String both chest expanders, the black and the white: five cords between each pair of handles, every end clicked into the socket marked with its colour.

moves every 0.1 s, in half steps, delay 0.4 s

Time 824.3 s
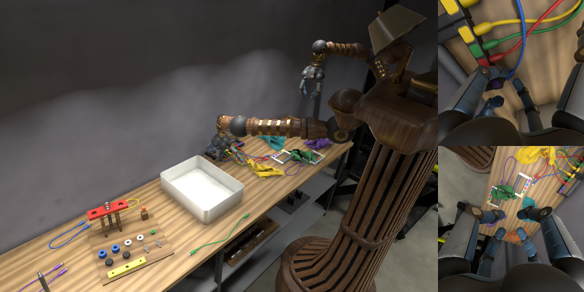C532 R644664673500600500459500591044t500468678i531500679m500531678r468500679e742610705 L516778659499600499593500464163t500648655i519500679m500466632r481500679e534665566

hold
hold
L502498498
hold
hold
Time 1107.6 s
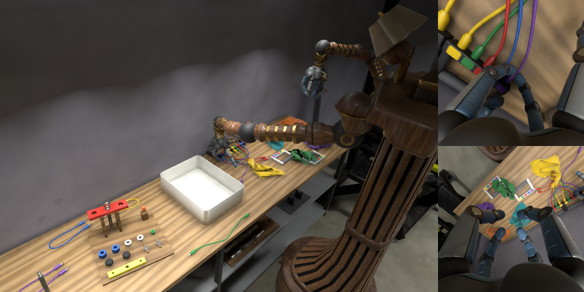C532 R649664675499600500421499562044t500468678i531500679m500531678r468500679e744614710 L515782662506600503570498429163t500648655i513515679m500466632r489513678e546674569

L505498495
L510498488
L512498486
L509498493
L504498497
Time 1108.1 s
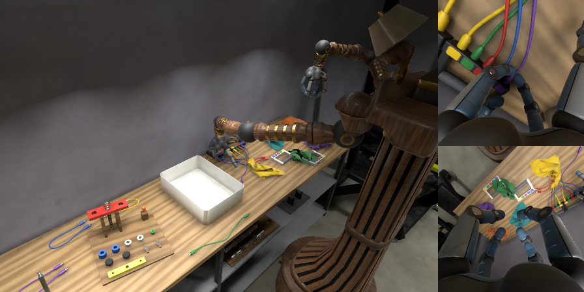C532 R649664675499600500421500562044t500468678i531500679m500531678r468500679e744614710 L516782662505600503570499429163t500648655i513512679m500466632r489509679e545673568

hold
hold
Li503499499r494500500
Li507498501r492500501
Li508498501r492500501
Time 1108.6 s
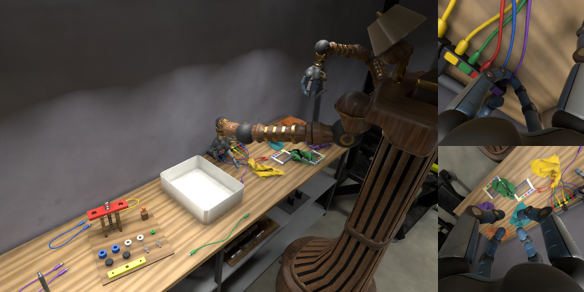C532 R649664675499600500421500562044t500468678i531500679m500531678r468500679e745614710 L518781660505600504570500429163t500648655i513501679m500466632r489499679e542673563

Li508496501r493500501
Li507495502r497500500
Li505494503r501500500
Li499494502r503500500
L502500500i493494499
Li492494499r502500500
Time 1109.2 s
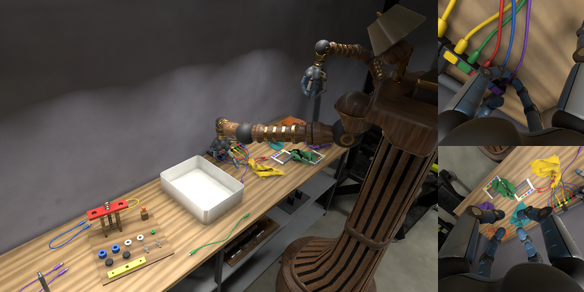C532 R649664675500600500421500562044t500468678i531500679m500531678r468500679e745614710 L518781660505600504570500429163t500648655i517501678m500466632r481499679e542672563

Li492495498
Li494497498
Li497498498
Li501499499
Li506500500r501500499
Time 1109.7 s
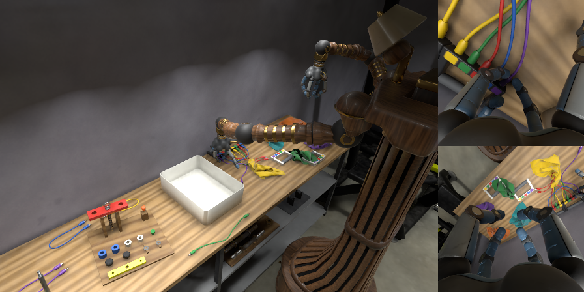C532 R649664675499600500421500562044t500468678i531500679m500531678r468500679e745614710 L518781660505600505570500429163t500648655i514499679m500466632r483499680e542673563

L501500494i508500501r502500499
L505498491i509500501
L509498491i509500503r500499500
L509498493i506501503r499500500
Li498501502
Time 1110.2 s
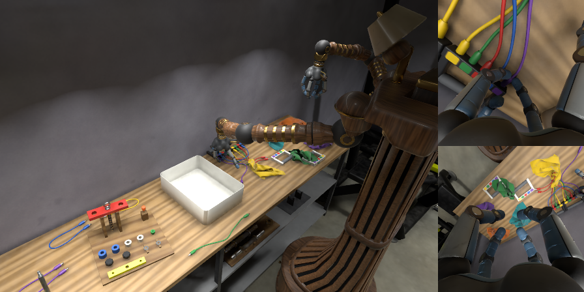C532 R649664675499600500421500562044t500468678i531500679m500531678r468500679e745614710 L518781660505600505570500429163t500648655i512500678m500466632r484499679e542673563

L504498497i492502499
Li492501499
Li495500498
Li498499499r499501500
Li500498498
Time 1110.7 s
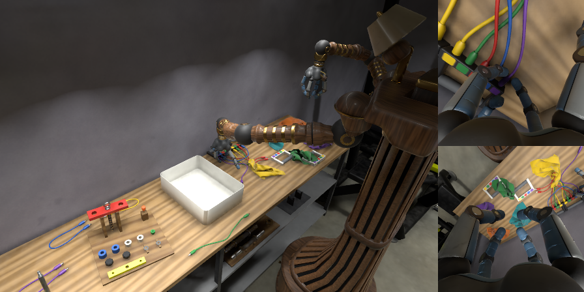C532 R649664675499600500421500562044t500468678i531500679m500531678r468500679e745614710 L519781658504600505570500429163t500648655i520500680m500466632r484499679e541672560

hold
Li502499500
Li502500501
Li501501501
hold
L504498497
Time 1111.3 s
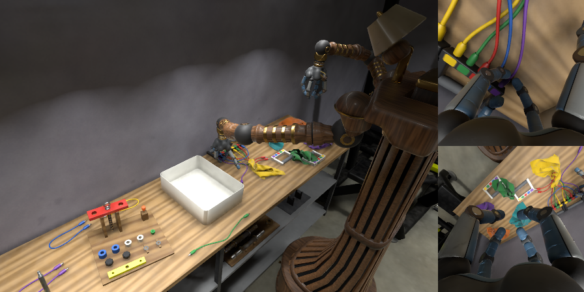C532 R649664675499600500421500562044t500468678i531500679m500531678r468500679e745614710 L519781658505600505570500429163t500648655i514499678m500466632r483500679e541672560

L506498497498498502500
hold
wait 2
Li490500497r509500498
hold
Lr509500498
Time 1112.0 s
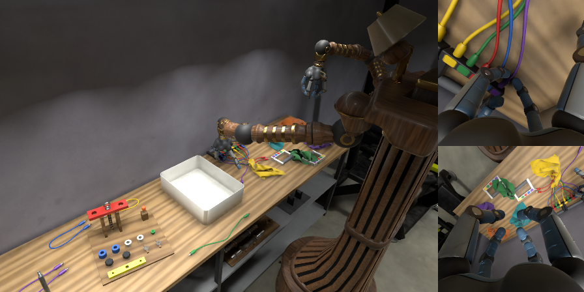C532 R649664675499600500421500562044t500468678i531500679m500531678r468500679e745614710 L520781658503600504571500429163t500648655i515500679m500466632r483500679e541672561

Lr507500497
Li490500495
Li490500494
Li486500492
Li484500490
Li484500490
Li484500490
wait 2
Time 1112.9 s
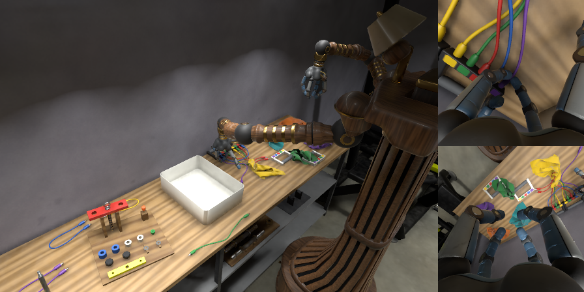C532 R649664675499600500421500562044t500468678i531500679m500531678r468500679e745614710 L520781658504600504571500429163t500648655i509500678m500466632r488500679e541672561

L498500502i484500490
L497502505
L495502505502502498500r508500496
L493500505i484499489r513499494
L494500503i484497489r513497494
Li484494489r513494493
Li484491489r515491492
Li484489489r516489491
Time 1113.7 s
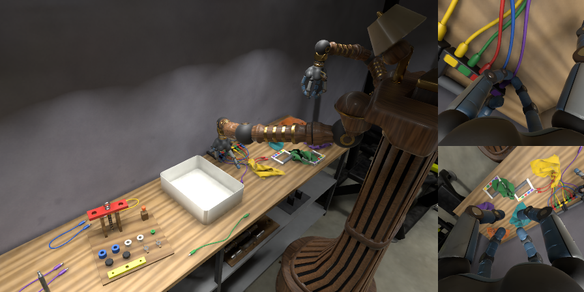C532 R649664675499600500421500562044t500468678i531500679m500531678r468500679e745614710 L519782659504600504570500429163t500648655i509502678m500466632r487502679e542673562

Li484488489r516488490
L494500503i484491489r517491489
Li483497490r517497490
Lr516497490
hold
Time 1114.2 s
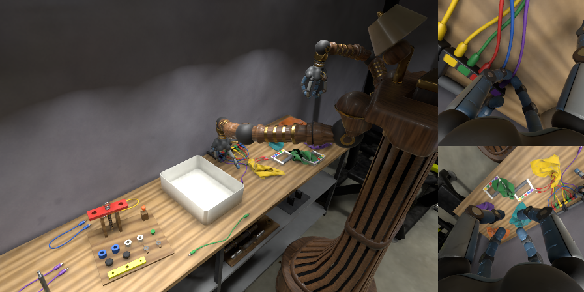C532 R649664675499600500421500562044t500468678i531500679m500531678r468500679e745614710 L519782659505600504570499429163t500648655i511501678m500466632r489500679e542673563

Li483495490
hold
Li484494490
hold
hold
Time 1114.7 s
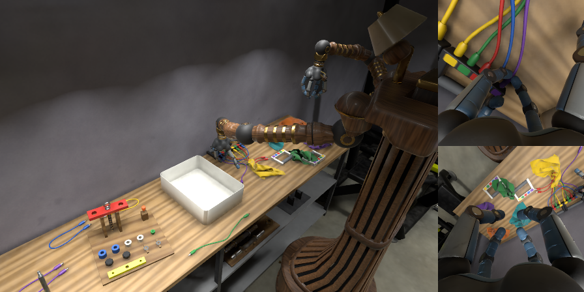C532 R649664675499600500421500562044t500468678i531500679m500531678r468500679e745614710 L519782659505600504570499429163t500648655i511502678m500466632r489502678e542673563

Lr515494491
hold
hold
L492498503
L487498506
L487498510
L488498512i484492490r514492491
L486498512i485491491r514490491
L483498511i483492490r516491490
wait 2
L491498507
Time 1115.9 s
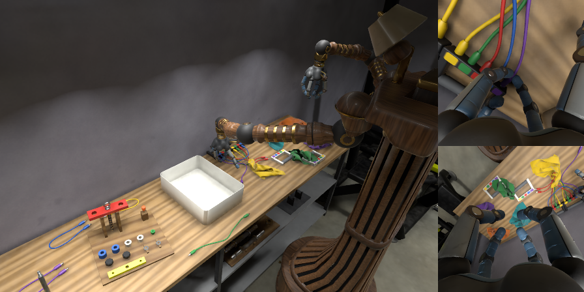C532 R649664675499600500421500562044t500468678i531500679m500531678r468500679e745614710 L518782660505600503570499429163t500648655i511506678m500466632r489506678e543674565

hold
hold
hold
L489498508
L487496510
L488496512
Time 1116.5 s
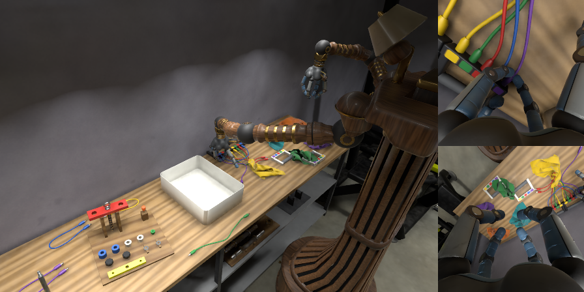C532 R649664675499600500421500562044t500468678i531500679m500531678r468500679e745614710 L517782661505600503570499429163t500648655i511509678m500466632r489507678e544674566

L488498514
L488498512
L485498510
Le506496515
hold
L489498510
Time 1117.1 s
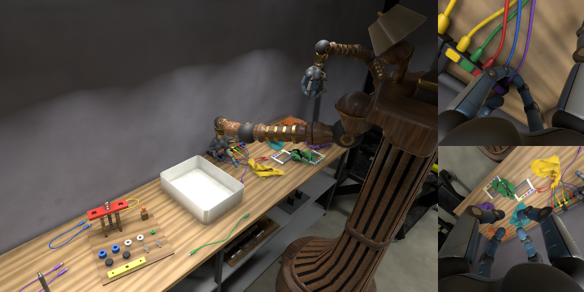C532 R649664675499600500421500562044t500468678i531500679m500531678r468500679e745614710 L516782662506600503570498429163t500648655i511511678m500466632r489509678e545674567

hold
hold
L496496503
L503496495
L508496489
L510496488
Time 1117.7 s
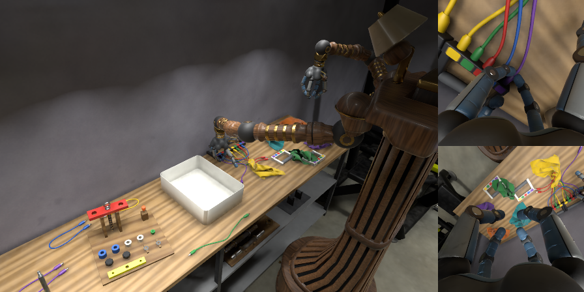C532 R649664675499600500421500562044t500468678i531500679m500531678r468500679e744614710 L516782662506600503570498429163t500648655i511512678m500466632r489510678e545673568

L507496493i482493489r517495490
Li482497489r517498489
Li481499489r518500489
Li481499488
Li503500500r493500501
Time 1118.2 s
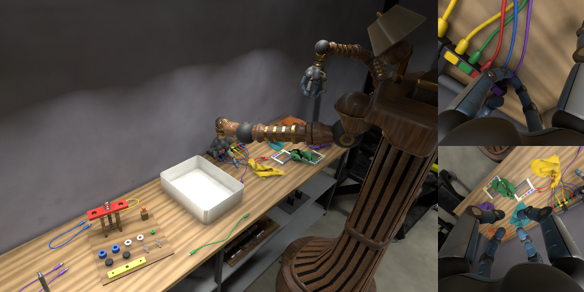C532 R648664675500600500421500562044t500468678i531500679m500531678r468500679e745614710 L518782660505600504570499429163t500648655i511503679m500466632r489500678e542673564

Li507499501r492499501
Li508499501
Li508498501r492499500
Li506498501r497500499
Li503498502r500500499
L502500498i497498501
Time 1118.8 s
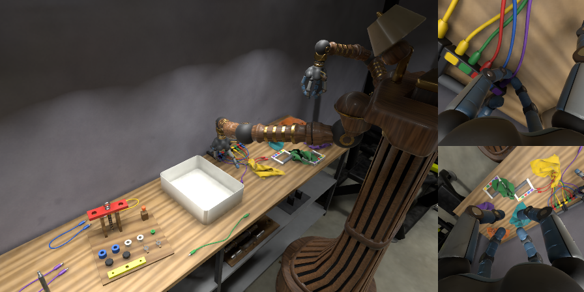C532 R649664675499600500421500562044t500468678i531500679m500531678r468500679e745614710 L518782660505600504570500429163t500648655i513502678m500466632r486499678e542673563

Li492498499
Li492498499
Li492500498
Li495501499
Li499501499
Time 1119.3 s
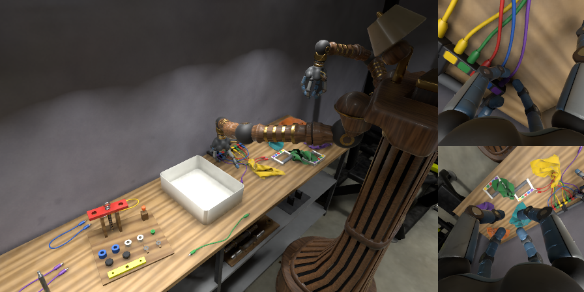C532 R649664675499600500421500562044t500468678i531500679m500531678r468500679e745614710 L518781660505600504570500429163t500648655i516501679m500466632r481498678e542673563

Li504501500
Li508501501
Li508501501
L504498497i509500502
L505498495i509499503
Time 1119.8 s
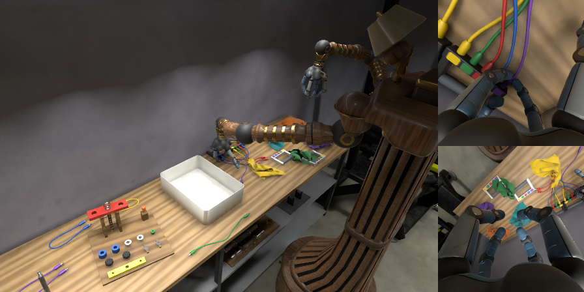C532 R649664675499600500421500562044t500468678i531500679m500531678r468500679e745614710 L518782660505600504570500429163t500648655i509502678m500466632r481498678e542673563

L507496491i506497503
L509496491i500496502
L507498493i495498500
Li496500499r501501501
Li497501499
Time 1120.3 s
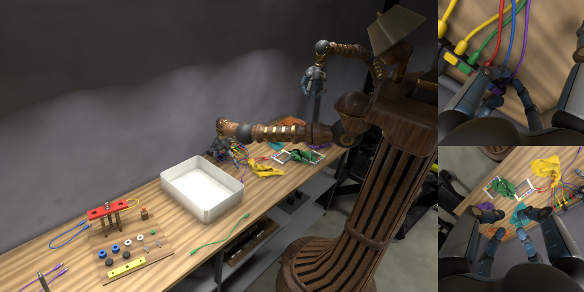C532 R649664675499600500421500562044t500468678i531500679m500531678r468500679e745614710 L518782660505600504570500429163t500648655i517502678m500466632r481498678e542673562

hold
Lr501501500
hold
hold
hold
